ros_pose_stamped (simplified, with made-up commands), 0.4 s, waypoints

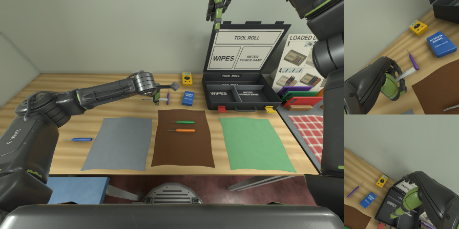R 599 -138 371, 0 0 -100, 100 0 0, 96, tips 15 -12 123, 21 106 124, 4 106 125, -13 107 122, -28 104 102. L 536 75 53, 2 -1 -100, -100 0 -2, 4, tips 17 -33 106, 19 -59 108, 7 -44 64, -10 -41 57, -22 -41 52. Base. Head 0 52. Camera 98 0 504, 61 0 -79, 0 -100 0
right_pose: {position: {x: 0.5988, y: -0.1380, z: 0.3711}, orientation: {x: -0.707, y: -0.707, z: 0.001, w: 0.001}}
right_gripper: {position: 0.0960}
right_thumb: {thumb_x: 0.0150, thumb_y: -0.0120, thumb_z: 0.1231}
right_index: {index_x: 0.0211, index_y: 0.1056, index_z: 0.1242}
right_middle: {middle_x: 0.0040, middle_y: 0.1063, middle_z: 0.1253}
right_ring: {ring_x: -0.0125, ring_y: 0.1067, ring_z: 0.1216}
right_little: {little_x: -0.0281, little_y: 0.1044, little_z: 0.1022}
left_pose: {position: {x: 0.5357, y: 0.0748, z: 0.0533}, orientation: {x: -0.708, y: 0.706, z: -0.011, w: 0.005}}
left_gripper: {position: 0.0036}
left_thumb: {thumb_x: 0.0174, thumb_y: -0.0332, thumb_z: 0.1057}
left_index: {index_x: 0.0187, index_y: -0.0592, index_z: 0.1077}
left_middle: {middle_x: 0.0065, middle_y: -0.0444, middle_z: 0.0640}
left_ring: {ring_x: -0.0096, ring_y: -0.0413, ring_z: 0.0575}
left_little: {little_x: -0.0218, little_y: -0.0411, little_z: 0.0520}
base: {forward: 0.0000, left: 0.0000, turn_left: 0.000}
head: {pan: 0.002, tilt: 0.909}

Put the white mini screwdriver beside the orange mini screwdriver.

right_pose: {position: {x: 0.5989, y: -0.1387, z: 0.3709}, orientation: {x: -0.707, y: -0.707, z: 0.001, w: 0.001}}
left_pose: {position: {x: 0.4445, y: -0.0192, z: 0.0519}, orientation: {x: -0.702, y: 0.712, z: -0.009, w: 0.003}}
left_gripper: {position: 0.0004}
left_thumb: {thumb_x: 0.0172, thumb_y: -0.0344, thumb_z: 0.1047}
left_index: {index_x: 0.0192, index_y: -0.0563, index_z: 0.1059}
left_middle: {middle_x: 0.0065, middle_y: -0.0445, middle_z: 0.0640}
left_ring: {ring_x: -0.0098, ring_y: -0.0408, ring_z: 0.0579}
left_little: {little_x: -0.0212, little_y: -0.0403, little_z: 0.0524}
base: {forward: -0.0001, left: 0.0000, turn_left: 0.000}
